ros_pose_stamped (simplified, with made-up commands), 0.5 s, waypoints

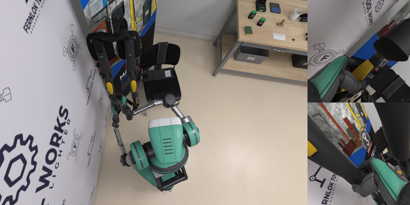R 578 223 1005, 64 66 -39, 67 -73 -13, 39, tips 15 20 124, 21 72 125, 4 76 126, -13 73 121, -27 69 109. L 638 182 722, 53 -85 -4, -85 -52 -11, 30, tips 17 -25 124, 21 -69 125, 4 -69 125, -12 -68 122, -28 -67 109. Base. Camera -19 242 2409, 30 -20 -93, -39 -92 7
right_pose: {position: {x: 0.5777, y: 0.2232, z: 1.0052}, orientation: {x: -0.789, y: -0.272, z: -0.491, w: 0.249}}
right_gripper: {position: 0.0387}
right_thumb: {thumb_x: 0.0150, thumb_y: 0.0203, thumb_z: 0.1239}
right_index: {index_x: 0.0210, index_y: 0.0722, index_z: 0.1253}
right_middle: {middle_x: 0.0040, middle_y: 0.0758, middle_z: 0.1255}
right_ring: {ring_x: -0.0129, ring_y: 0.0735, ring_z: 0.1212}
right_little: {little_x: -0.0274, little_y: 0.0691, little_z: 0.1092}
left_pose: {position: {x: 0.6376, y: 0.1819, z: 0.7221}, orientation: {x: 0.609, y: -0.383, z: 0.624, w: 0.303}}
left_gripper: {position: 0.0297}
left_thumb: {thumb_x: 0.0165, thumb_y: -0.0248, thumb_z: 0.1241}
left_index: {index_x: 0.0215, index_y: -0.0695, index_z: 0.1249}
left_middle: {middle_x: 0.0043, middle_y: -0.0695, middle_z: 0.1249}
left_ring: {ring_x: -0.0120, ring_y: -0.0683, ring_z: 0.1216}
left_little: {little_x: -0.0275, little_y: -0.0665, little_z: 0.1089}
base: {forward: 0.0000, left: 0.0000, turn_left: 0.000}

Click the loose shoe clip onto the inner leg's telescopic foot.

right_pose: {position: {x: 0.5766, y: 0.2233, z: 1.0048}, orientation: {x: -0.789, y: -0.269, z: -0.491, w: 0.253}}
right_gripper: {position: 0.0414}
right_thumb: {thumb_x: 0.0150, thumb_y: 0.0184, thumb_z: 0.1242}
right_index: {index_x: 0.0211, index_y: 0.0737, index_z: 0.1255}
right_middle: {middle_x: 0.0039, middle_y: 0.0773, middle_z: 0.1256}
right_ring: {ring_x: -0.0130, ring_y: 0.0745, ring_z: 0.1212}
right_little: {little_x: -0.0273, little_y: 0.0706, little_z: 0.1092}
left_pose: {position: {x: 0.6386, y: 0.1814, z: 0.7216}, orientation: {x: 0.610, y: -0.384, z: 0.624, w: 0.302}}
left_gripper: {position: 0.0326}
left_thumb: {thumb_x: 0.0166, thumb_y: -0.0229, thumb_z: 0.1242}
left_index: {index_x: 0.0214, index_y: -0.0704, index_z: 0.1249}
left_middle: {middle_x: 0.0042, middle_y: -0.0714, middle_z: 0.1251}
left_ring: {ring_x: -0.0122, ring_y: -0.0702, ring_z: 0.1219}
left_little: {little_x: -0.0275, little_y: -0.0680, little_z: 0.1089}
base: {forward: 0.0001, left: 0.0000, turn_left: 0.000}
